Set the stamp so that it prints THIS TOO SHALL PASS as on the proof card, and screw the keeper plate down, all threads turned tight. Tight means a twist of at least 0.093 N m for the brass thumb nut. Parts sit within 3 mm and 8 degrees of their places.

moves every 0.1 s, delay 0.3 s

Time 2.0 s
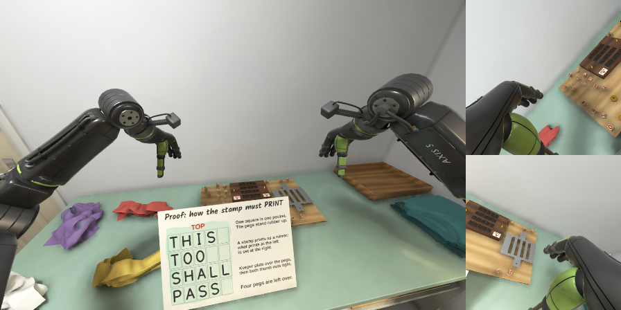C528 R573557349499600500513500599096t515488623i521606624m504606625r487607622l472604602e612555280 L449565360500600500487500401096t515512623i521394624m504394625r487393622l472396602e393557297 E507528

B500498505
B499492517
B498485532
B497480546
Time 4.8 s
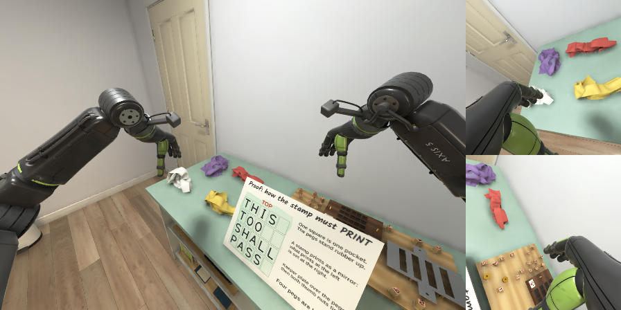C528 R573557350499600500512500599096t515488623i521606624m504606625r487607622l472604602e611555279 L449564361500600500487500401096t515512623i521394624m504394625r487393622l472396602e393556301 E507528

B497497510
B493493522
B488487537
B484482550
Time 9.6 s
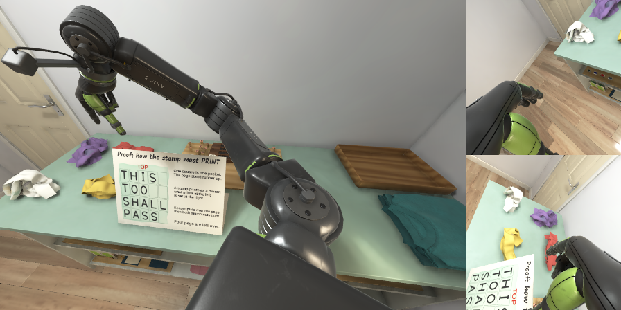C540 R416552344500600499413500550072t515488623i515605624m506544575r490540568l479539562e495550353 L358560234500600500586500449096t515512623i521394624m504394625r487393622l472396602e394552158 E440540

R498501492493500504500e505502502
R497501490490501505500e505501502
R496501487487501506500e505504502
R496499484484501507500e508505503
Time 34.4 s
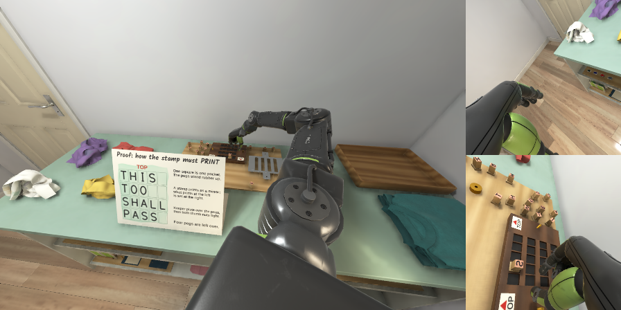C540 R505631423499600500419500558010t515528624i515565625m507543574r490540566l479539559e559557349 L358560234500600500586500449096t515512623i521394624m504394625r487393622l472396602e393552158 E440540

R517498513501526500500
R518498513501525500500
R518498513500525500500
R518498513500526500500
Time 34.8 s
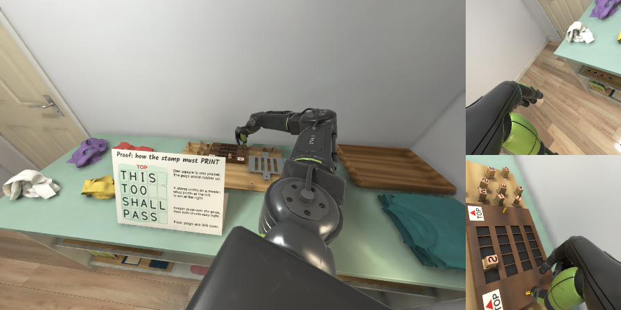C540 R513631430499600499452500588011t515528624i515565625m507543574r490540566l479539559e562557348 L358560234500600500586500449096t515512623i521394624m504394625r487393622l472396602e393552158 E440540

R516498512501525500500
R515498511501524500500
R514500510500521500500
R511504507500516500500
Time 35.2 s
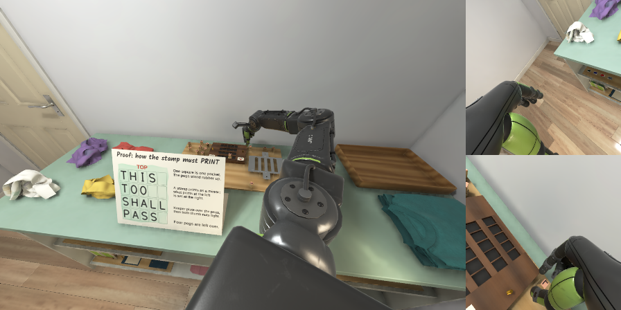C540 R521631436498600499488501599011t515528624i515565625m507543574r490540566l479539559e559557350 L358560234500600500586500449096t515512623i521394624m504394625r487393622l472396602e393552158 E440540

R508508504500510500500
R504509501501505500500
R501507499
R500503498
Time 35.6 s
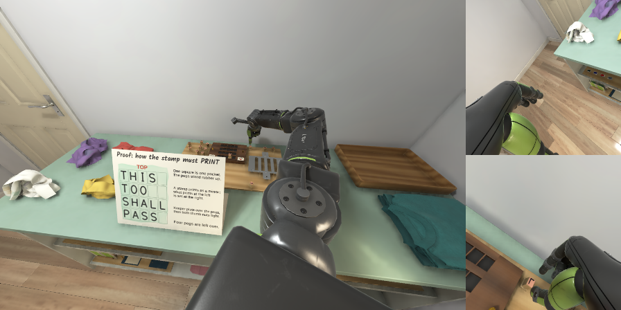C540 R526632440498600499515501599011t515528624i515565625m507543574r490540566l479539559e555557351 L358560234500600500586500449096t515512623i521394624m504394625r487393622l472396602e393552158 E440540

hold
hold
hold
R500502499t500498500i500502500
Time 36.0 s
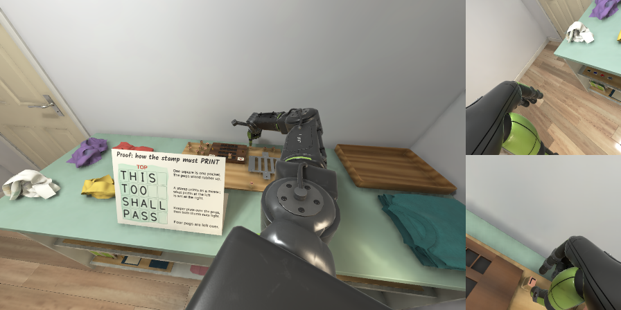C540 R527636441498600500519501598011t515528624i515565625m507543574r490540566l479539559e553558352 L358560234500600500586500449096t515512623i521394624m504394625r487393622l472396602e393552158 E440540

R499506500
R499509500499500501500t500499500
R500510499
R500508499
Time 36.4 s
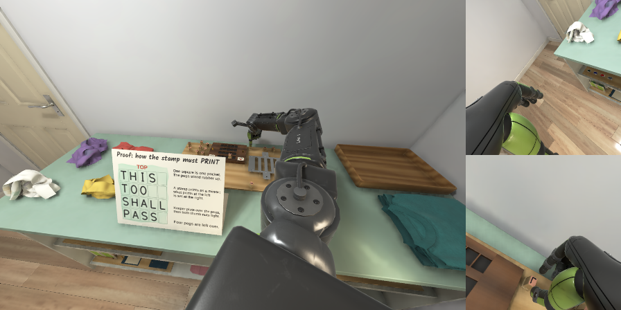C540 R527637441498600500519501598012t515528624i515566625m507543574r490540566l479539559e553558352 L358560234500600500586500449096t515512623i521394624m504394625r487393622l472396602e393552158 E440540

R500505499
R500502498
hold
hold
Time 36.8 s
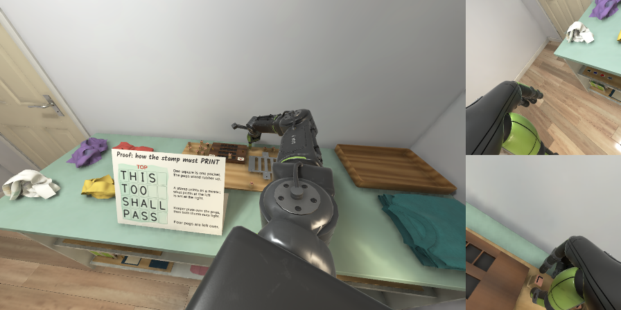C540 R526642441497600499519502598013t515527624i515567625m507544574r490540566l479539559e549560353 L358560234500600500586500449096t515512623i521394624m504394625r487393622l472396602e393552158 E440540

Rt500505500i500495500
hold
Rt500505500i500495500
Rt500504500i501495500
Rt500504500i501495500
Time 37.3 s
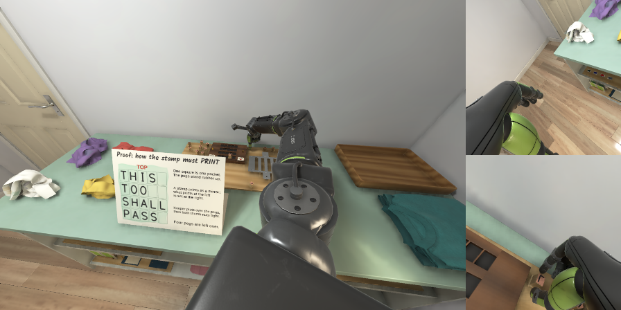C540 R526642441497600499519502598012t515528624i515566625m507544574r490540566l479539559e549560354 L358560234500600500586500449096t515512623i521394624m504394625r487393622l472396602e393552158 E440540

Rt500501499i500498499
Rt500505498i500494498m500500499r500500499
R500499499t501510497i501491497m500500497r500500497l500500497
R500497499t501512497i502490497
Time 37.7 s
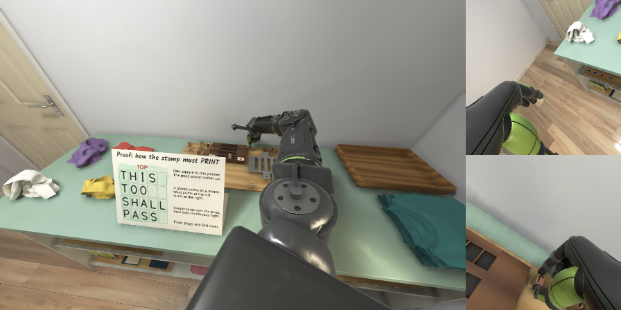C540 R526642441497600499519502598005t515532625i516561626m507544574r490540566l479539559e549560354 L358560234500600500586500449096t515512623i521394624m504394625r487393622l472396602e393552158 E440540

R500489498i502489497m500500497r500500497
R500480498m500500497r500500497l501501498
R493472496m500500497l501501498
R485469494501499500500i501489496m500500497r500500497l501501498
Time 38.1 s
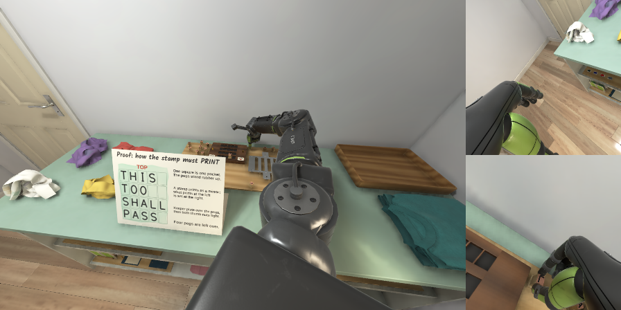C540 R526642441497600499519502598003t515533624i516560625m507544572r490540564l479539557e549560354 L358560234500600500586500449096t515512623i521394624m504394625r487393622l472396602e393552158 E440540

R470474490m500500497r500500497l500500498
R459482487500498500500
R452490485m500500497r500501497l500500498
R456498486500498499500e481497508
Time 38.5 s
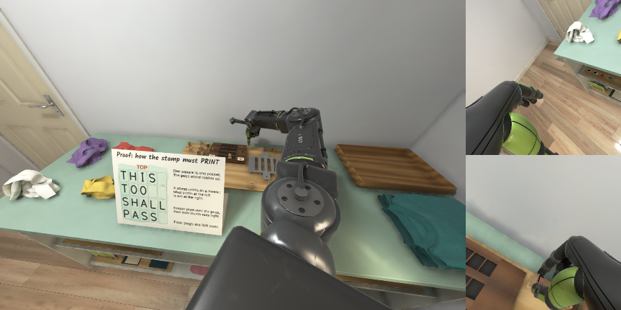C540 R522630440497600500519501598003t515533624i516559626m507544568r490540560l479541554e554557352 L358559234500600500586500449096t515512623i521394624m504394625r487393622l472396602e393552158 E440540

R466507488m500500497l500501498
R478513492500499500500
R491515495m500501498r499501499l500501499
R498511498
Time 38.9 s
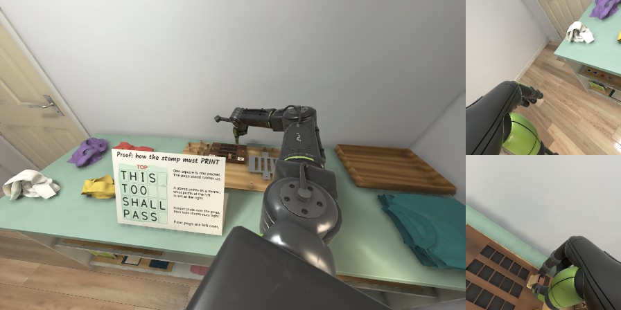C540 R504627434498600499516501599003t515533624i516559625m507544565r490541557l479541552e549557354 L358560234500600500586500449096t515512623i521394624m504394625r487393622l472396602e394552158 E440540

R500505498
Rr500502499
hold
R501498499
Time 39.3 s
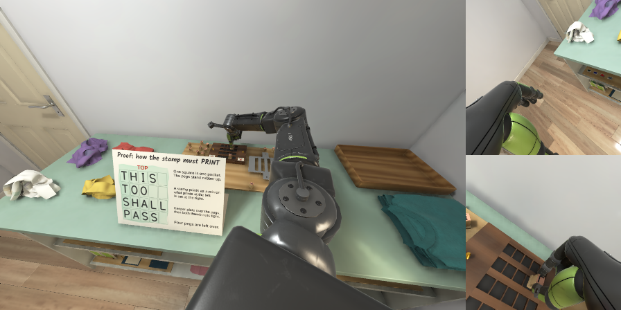C540 R498634433498600499515501599004t515533624i516559625m507545563r490542556l478542551e544558355 L358560234500600500586500449096t515512623i521394624m504394625r487393622l472396602e394552158 E440540

hold
R501500501500501500500
R501502502
R500503500500501500500
R500503499
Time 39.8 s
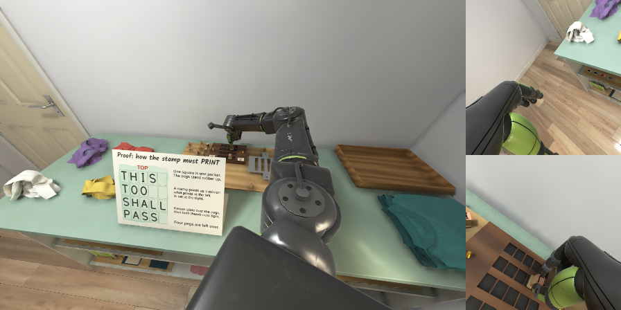C540 R498634432498600499515501599004t515533624i516559625m507545563r490543555l478542551e544558355 L358560234500600500586500449096t515512623i521394624m504394625r487393622l472396602e394552158 E440540

R500502499
R500502498
R500503498
R500503498
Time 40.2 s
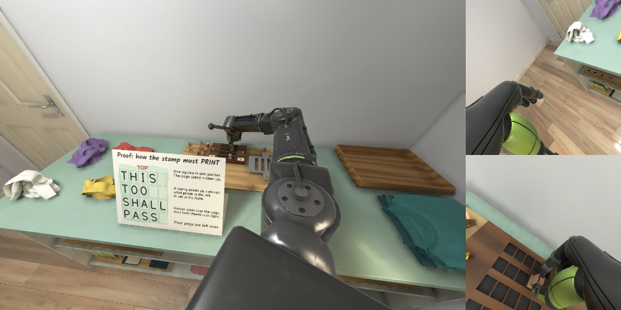C540 R498636433498600499517501599004t515533624i516559625m507545563r490543555l478542551e542559356 L358560234500600500586500449096t515512623i521394624m504394625r487393622l472396602e394552157 E440540

hold
R501499499
hold
hold
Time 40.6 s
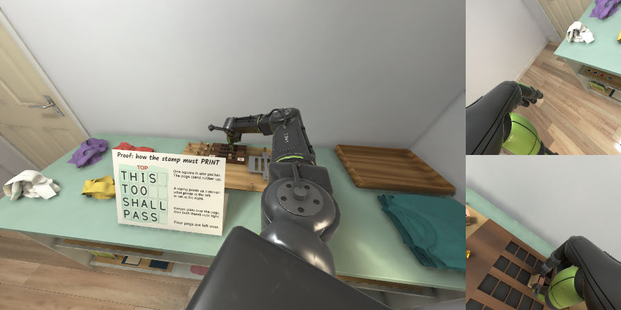C540 R498638433498600499517501599004t515533624i516559625m507545563r490543555l478542551e542559356 L358560234500600500586500449096t515512623i521394624m504394625r487393622l472396602e394552158 E440540

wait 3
R500500499
hold
hold
R501499499
hold
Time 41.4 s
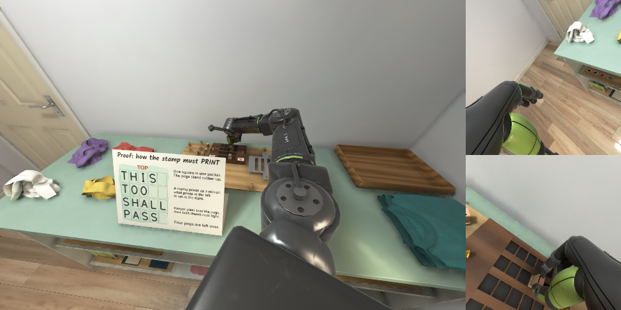C540 R498638433498600499517501599004t515533624i516559625m507545563r490543555l478542551e541559356 L358560234500600500586500449096t515512623i521394624m504394625r487393622l472396602e394552158 E440540

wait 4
Rt501506498i501495498
Rt499500500i500499500
Rt500498500i500502500
Rt500496500i499504500
hold
Rm500500501
R500497498i500502500m500500502r500499502l500499501
Rm500499507r500498506l501498505
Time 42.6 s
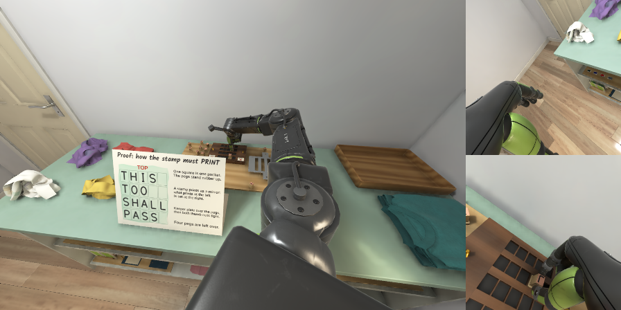C540 R498639433498600499517501599009t515529624i515563625m507545563r490543555l478542551e542559356 L358560234500600500586500449096t515512623i521394624m504394625r487393622l472396602e394552158 E440540

Rm499499504r500498504l500498504
Rm499499507r500498507l501499506
Rm499500505r500499505
Rm500500505l501500504
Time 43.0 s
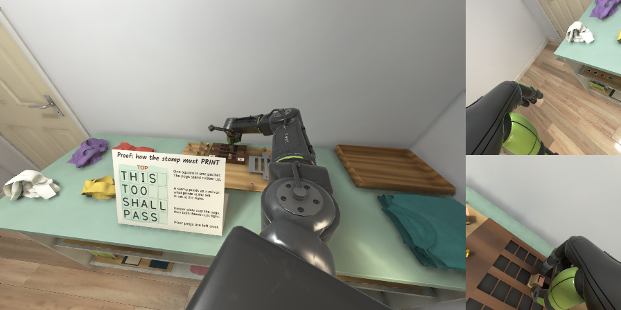C540 R498638433498600499517501599011t515529624i515565625m507544567r490541559l478540554e542559356 L358560234500600500586500449096t515512623i521394624m504394625r487393622l472396602e394552158 E440540

R500494499r500500502l500500502
R500486499m500500502
R494482496r500500501
R482483492500500498500
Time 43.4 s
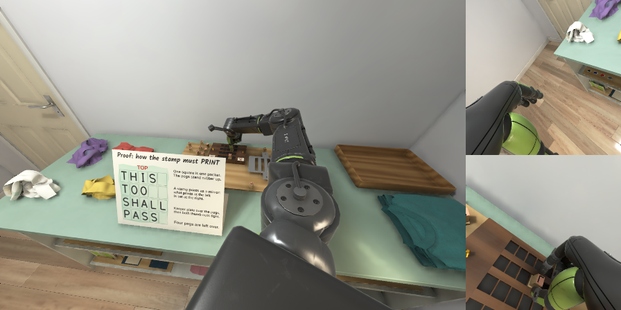C540 R498638433498600499517501599011t515529624i515565625m506543573r490540565l479539559e542559356 L358560234500600500586500449096t515512623i521394624m504394625r487393622l472396602e394552157 E440540

R469488488499499496500
R459494485499498495500
R454498484500498495500
R455499483500498495500
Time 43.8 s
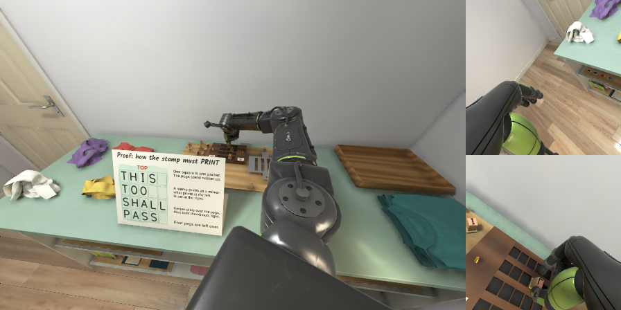C540 R493632431500600499516501599010t515529624i515565625m506543574r490540566l478539559e542558356 L358560234500600500586500449096t515512623i521394624m504394625r487393622l472396602e393552158 E440540

R455498482499498495500
R455498482499498495500e456499500
R456498483500498495500
R458498484500498496500
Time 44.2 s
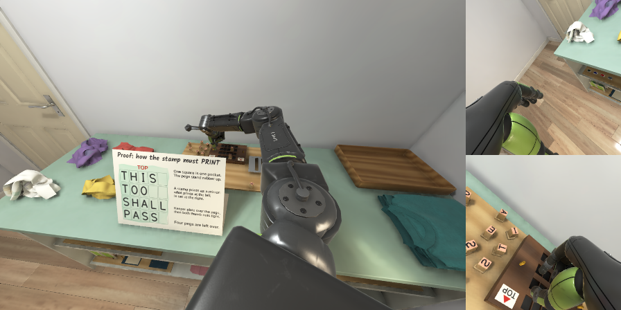C540 R474631425508600498513501599010t515529624i515565625m506543574r490540566l478539559e529559358 L358560234500600500586500449096t515512623i521394624m504394625r487393622l472396602e394552158 E440540

R464501486500498496500
R474505489500498497500
R484509493500499498500
R494510497
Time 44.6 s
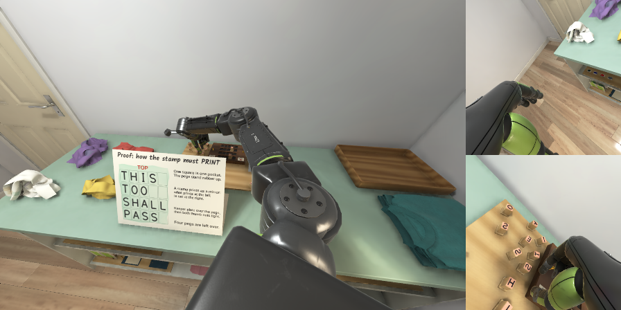C540 R455631418515599497510502599010t515529624i515565625m506543574r490540566l478539559e511559357 L358560234500600500586500449096t515512623i521394624m504394625r487393622l472396602e394552158 E440540

R500507498
R502502499
hold
R501499499
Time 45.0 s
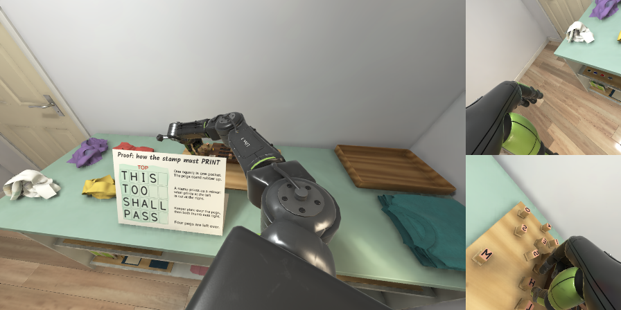C540 R449636416518598497509501600010t515529624i515565625m506543574r490540566l478539559e501563355 L358560234500600500586500449096t515512623i521394624m504394625r487393622l472396602e394552157 E440540

hold
R501501499t500498500i500501500
R504504499
R505508499
R504511499
